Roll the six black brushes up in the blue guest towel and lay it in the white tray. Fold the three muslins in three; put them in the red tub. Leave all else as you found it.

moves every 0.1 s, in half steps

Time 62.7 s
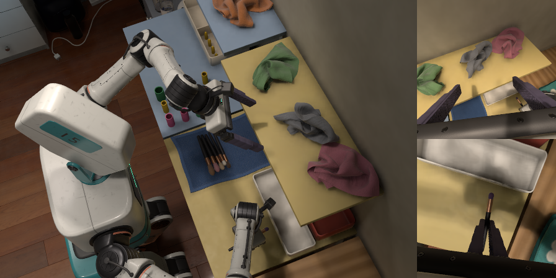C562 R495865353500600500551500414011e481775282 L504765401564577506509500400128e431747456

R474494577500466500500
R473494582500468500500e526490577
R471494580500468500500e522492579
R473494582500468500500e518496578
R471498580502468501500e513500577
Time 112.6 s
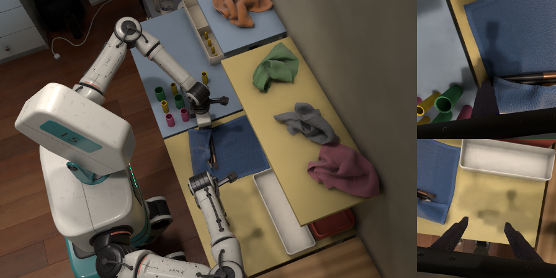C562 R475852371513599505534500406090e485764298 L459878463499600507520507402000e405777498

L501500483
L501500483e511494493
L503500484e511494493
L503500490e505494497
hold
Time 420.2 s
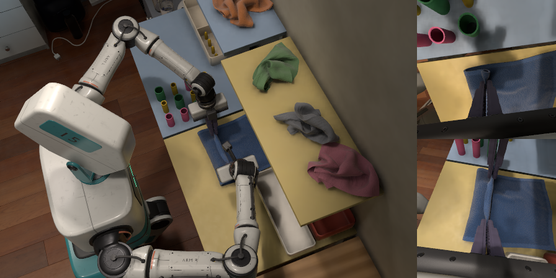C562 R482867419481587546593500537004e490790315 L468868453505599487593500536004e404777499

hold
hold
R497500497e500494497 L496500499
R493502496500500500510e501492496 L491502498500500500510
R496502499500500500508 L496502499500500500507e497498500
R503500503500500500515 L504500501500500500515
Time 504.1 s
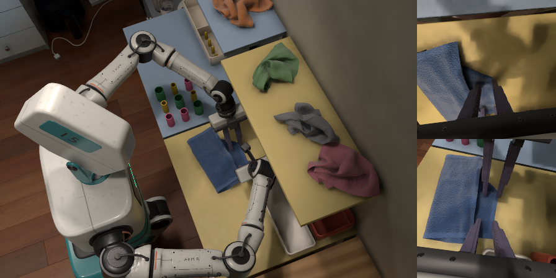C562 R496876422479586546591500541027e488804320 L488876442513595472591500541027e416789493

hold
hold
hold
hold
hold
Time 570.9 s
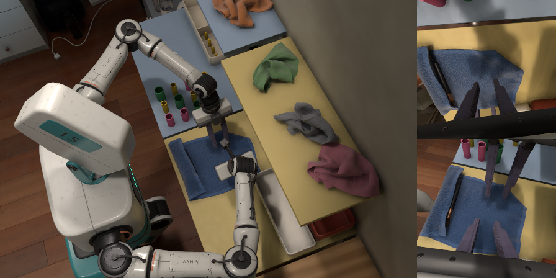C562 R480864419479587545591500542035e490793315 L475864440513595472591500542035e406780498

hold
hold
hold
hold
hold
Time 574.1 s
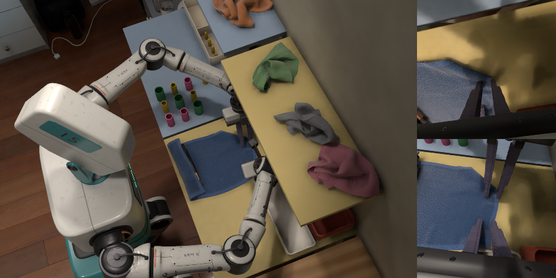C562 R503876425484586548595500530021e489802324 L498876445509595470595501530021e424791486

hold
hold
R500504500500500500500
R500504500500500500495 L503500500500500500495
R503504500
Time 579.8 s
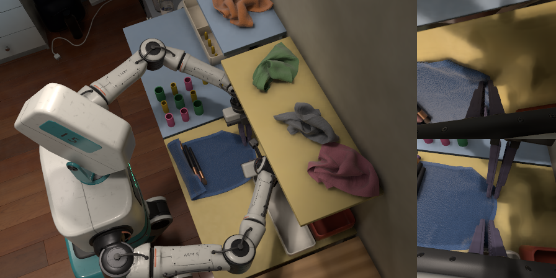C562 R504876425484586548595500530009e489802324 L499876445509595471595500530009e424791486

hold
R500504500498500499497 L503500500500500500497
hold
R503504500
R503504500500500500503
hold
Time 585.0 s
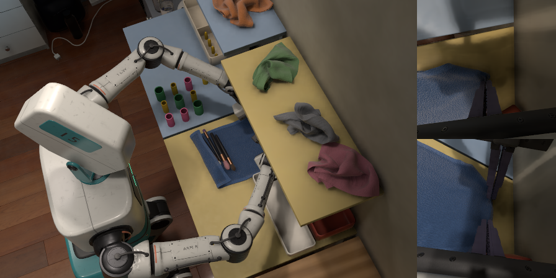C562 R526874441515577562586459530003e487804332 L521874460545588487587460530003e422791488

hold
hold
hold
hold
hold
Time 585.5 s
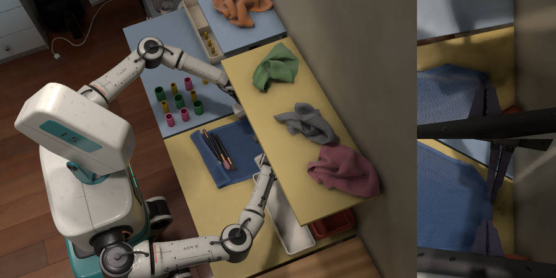C562 R526874441515577562586460530003e487804332 L521874460545588487587460530003e422791488

hold
hold
hold
hold
hold
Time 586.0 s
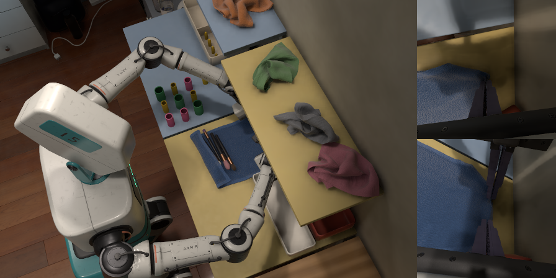C562 R526874441515577562586460530003e487804332 L521874460545588487587460530003e422790488

R498494499502500494500 L500492500502500494500
R497486497503500490500e507482482 L497484500503500490500
R496480499505498488500e507476480 L496478499505500488500e486478514
R496480499505498488500 L494478498505500488500
R494480498505500488500 L494478498505500488500
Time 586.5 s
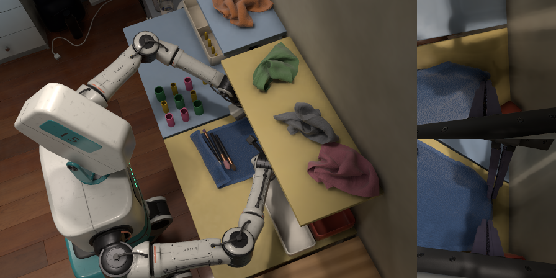C562 R525869440521573565582451529003e489800328 L520870460553584490582451528003e419787491

R493478496505500488500 L493478496505500488500
R491478495505500488500 L491478498505500488500
R491478495505500488500 L491476495505500488500
R490478497506500490500 L491474495506498490500
R490476497505498491500 L490474494506498490500
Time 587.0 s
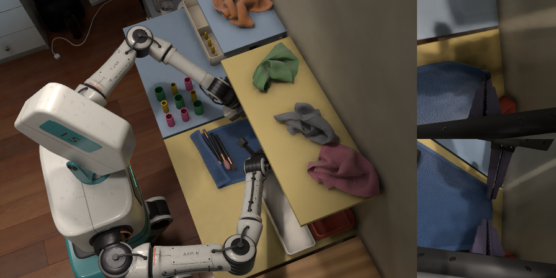C562 R523863439529567568577441526003e490797323 L517863459562578495577441526003e414784494

R488474495505498491500e501492483 L488472495503500490500e482488509
R487474497505500491500 L488472495502500491500
R487474494502500491500 L485472496504500493500
R484474494502500491500 L484472494504500493500
R482472493504500493500 L482472493502500491500
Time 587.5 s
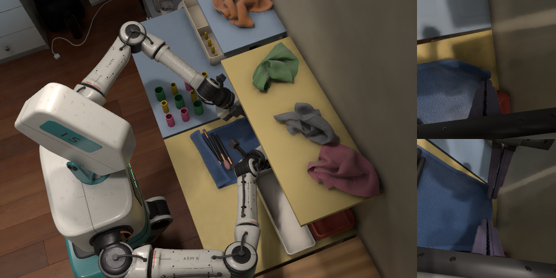C562 R519856437534563570572434524003e490796318 L513855457568573497572435524003e409781497

R481472492504500493500 L481472492502500491500
R479472490504500493500 L479472490504500493500
R478472492502500494500 L478470489502500494500
R477474491501498496500 L477470491502500494500
R477474491501498496500 L474472491
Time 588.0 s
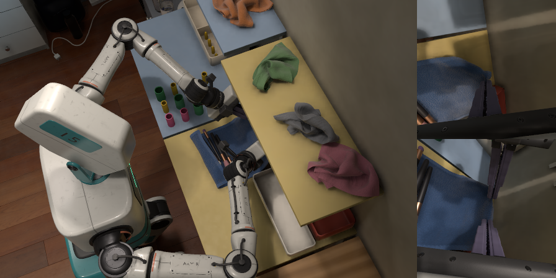C562 R513848435537559572568430523003e490796313 L507847455572569499567430523003e403780500

R474474491 L472474489
R472474489500500500500 L473476488499498502500
R471476488497500503500 L471474488499498504500e487478502
R469476487495498506500 L469474487498498506500e490474499
R468476488495498509500 L466476487498498509500
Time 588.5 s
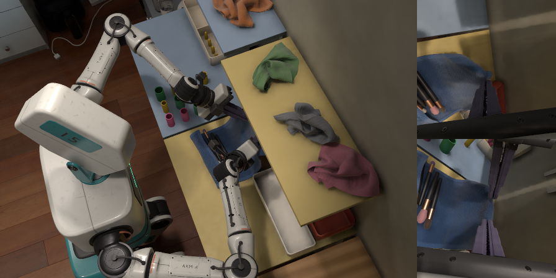C562 R505841431535562571569432525003e490792310 L499840451570571499569432525003e398776501

R466476487495500509500 L465478486497498510500
R465480486494500510500e501468496 L465480486498498512500e496490499
R465482486492498512500 L463482485497496513500e493478499
R465486486494498513500 L462486483496496515500
R463486485494498513500 L462488483496496515500
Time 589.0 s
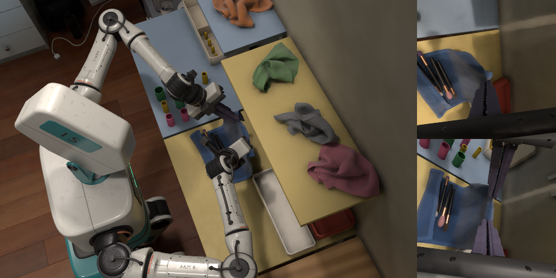C562 R495837428527569568576442529003e490785308 L489835447561579499576442529003e396770501

R463488485491498516500 L460490482494498516500
R460488485490498518500 L459490483493498520500
R459490486489498519500 L459492483493496523500
R459492486490498521500 L459494483493496523500
R460496485490498521500 L459496483495496522500
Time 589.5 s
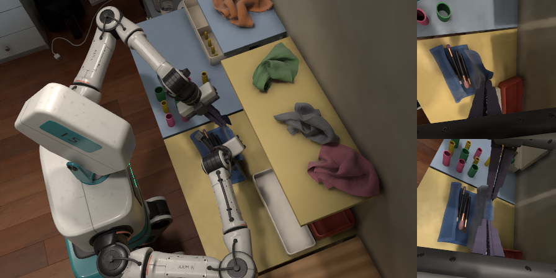C562 R485834423513578561584458535003e490780308 L478833442546589495584459534003e395767500

R460498485490498521500 L459498483493498520500
R459500483489498522500 L457502482493498523500
R460504485489498522500e499492507 L459506483493496523500
R460506485490500521500 L459508483495496522500e509488492
R460508485490500521500 L459512483495498522500
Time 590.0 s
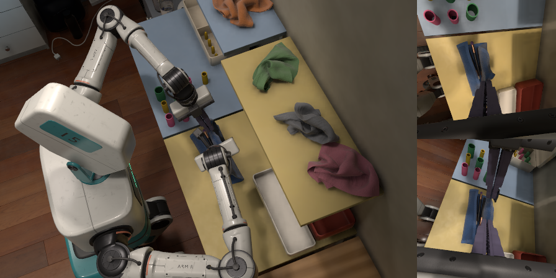C562 R474834419497584554590479538003e490778309 L466834438527596491590478539003e397764499

R460510485490498521500 L459514483493498523500
R466512487492498519500 L465512486493498520500
R481508492495498512500 L478508492497500513500
R493502496 L493504496499500504500
R498500499499500502500 L498500499
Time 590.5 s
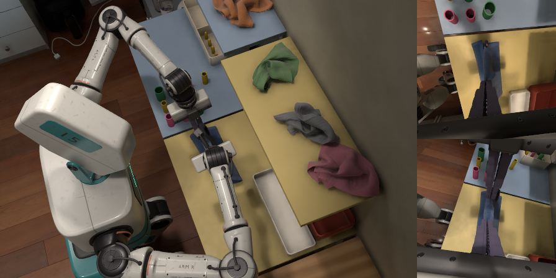C562 R468836417487586549591490540003e490780309 L460836435516598488591490540003e399765498

hold
hold
hold
hold
hold
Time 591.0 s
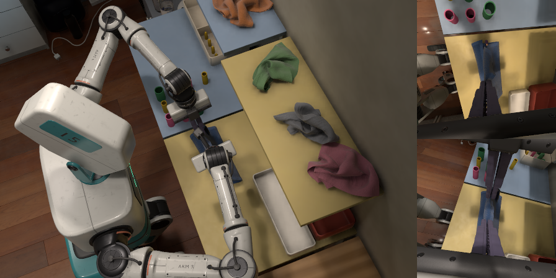C562 R468836417487586549591491540003e490780309 L460836435516598488591490540003e399765498

hold
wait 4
R487506494496500507500 L485508496496500507500
R472512489494500513500 L471516488494498516500
R468518488493498518500 L465520486493498518500
R469522487493498518500 L466522487493500518500
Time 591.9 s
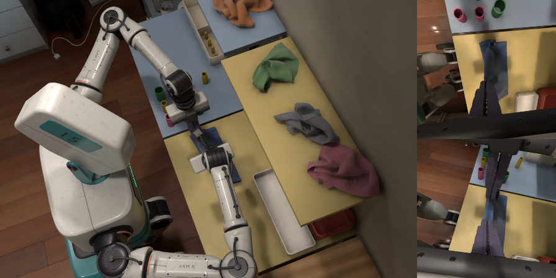C562 R464838415482586547591497541003e490782310 L456838434509598485591498541003e399766499

R469524487491498516500 L466526487491500516500
R468526488491498516500 L469528487491498516500
R472528489493498515500 L471530488493498515500
R475530489495498512500 L475530489495498512500e506508500
R478530492496500507500 L477530491498500509500
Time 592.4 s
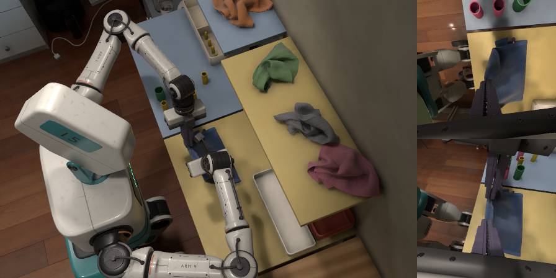C562 R456846412467586540590514542003e490788311 L447847430494597478590514542003e400770499

R481530492498500506500e500510497 L480528493498500506500
R484530494 L482530493
R485528496 L484530494
R487528494 L485530496500498500500
R488528495499498502500 L488530495497498500500
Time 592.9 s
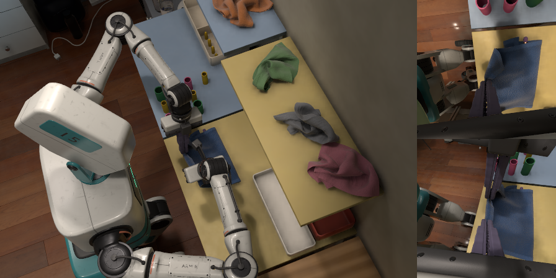C562 R451854410465585539589517542003e490791310 L442855428492597477589517542003e400773500

R490530497 L490530497
R490530497 L490530497498500499500
R490528497 L490530497498498499500
R493528496 L491530498
R494528498 L493528499498500499500
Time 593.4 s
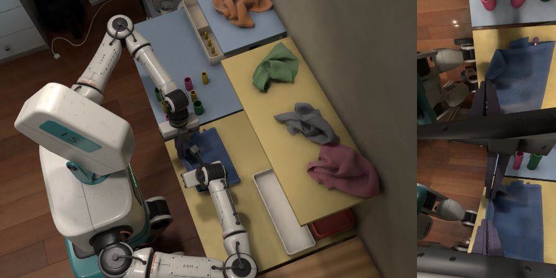C562 R448862409464585538589518542003e490796311 L439863427493597475589517543003e400778501

R496528499 L496526499498500499500
R497528500 L496526499
R498528499501500498500 L498524499
R500526500503500497500 L501522498500500497500e504504498
R503524500502500494500e500504500 L503520500501500496500
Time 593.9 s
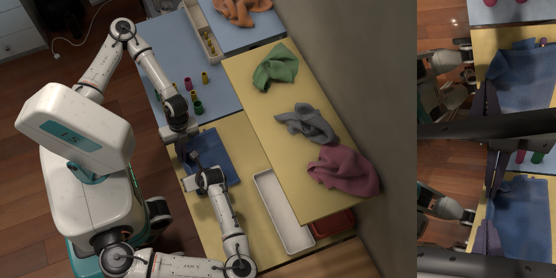C562 R448870409466585539589516543003e489800310 L439870427494597475589516542003e400781501

R504526501504500493500e500498503 L503520503504500493500
R506524502504500493500e499504502 L503518503505500491500
R503514503502500494500 L503510503
L502504501
hold
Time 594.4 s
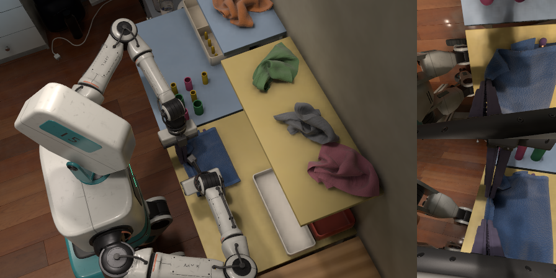C562 R449874409470586541590510543003e489800311 L440874427499597477590511543003e401782501

hold
hold
hold
R498500499501500498519 L498500499500500497519
R497500497503500497500 L497500497501500496500
R495500496501500496500 L496500499501500496500
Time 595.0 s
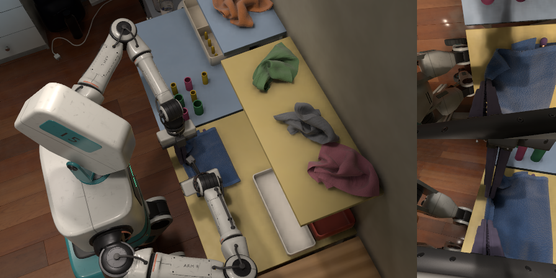C562 R448874409471586542590509543003e489800310 L439874427501597477590509543003e400782501

R496500499501500496529 L497500497503500497529
R500496500 L501496498503500497500
R504490498501500498522 L507490501501500498514
R506488500 L512488502
R507488501501500498510 L510488501501500498510
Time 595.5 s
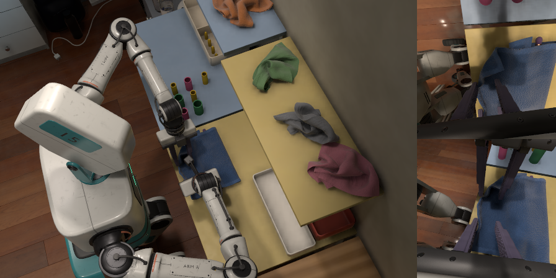C562 R449872409474586543590506543051e489799310 L441872427503598479590506543052e400781501

R509488502 L509490502
R507490501 L507490501
R506494500 L504494501498500499500
L503498500
hold
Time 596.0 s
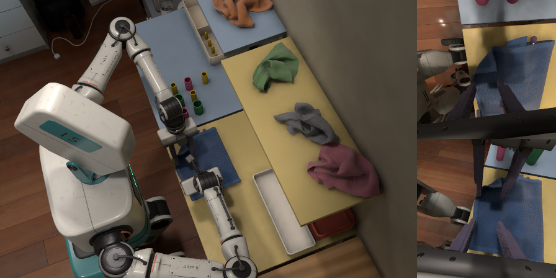C562 R450870409474586543590506543052e489798309 L442870427504598479590505543053e400780501

hold
hold
hold
hold
hold
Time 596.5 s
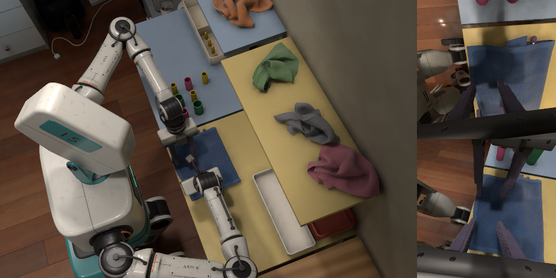C562 R450870409474586543590506543052e489798309 L442870427504598479590505543053e400780501

hold
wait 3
R509488511500502497522 L509490511501502498521
R520476520500506497540 L522480521501506498540
R523472522500506497540 L526476525501506498540
R525474524501506498540 L528478526501506498540
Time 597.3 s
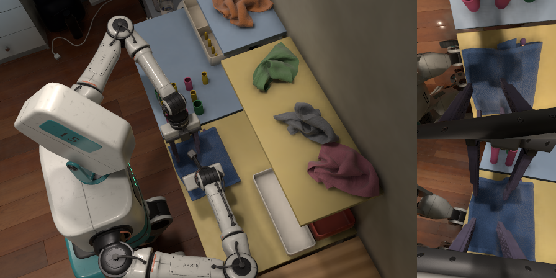C562 R453866412477587544591504540052e490796311 L445867431505598479592504540080e399778501

R535486530501504498540 L535490530501504498524
R544498535500502500539 L543500536500502500513
R547506540 L547506540
R549506539499500502528e500504531 L549506541499500502509e508500496
R549506539e500502534 L547506540e511498496
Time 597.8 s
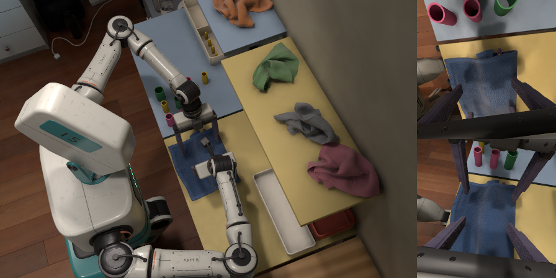C562 R465865422477587544592505539113e490796318 L457866441504598479592505538120e399779501

R544506538e498504530 L544506538
R527512523502500501500 L526512522
R509518508 L509518508500500500500
R500520500 L501520498
R500520500500502500500 L500520500
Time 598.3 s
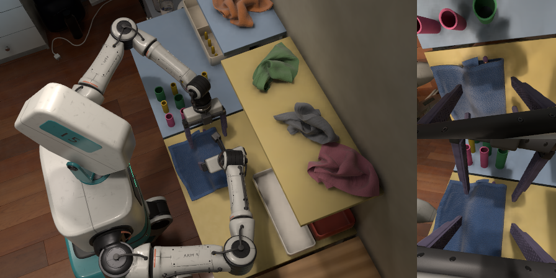C562 R471869427476586544592505539120e489799323 L463870446503598478592505538120e402780500

R500522500 L500522500499498502500
R500522500499500502500 L500520500
R501520498 L500520500
R501518498 L500520500502500501500
R500512500 L500512500
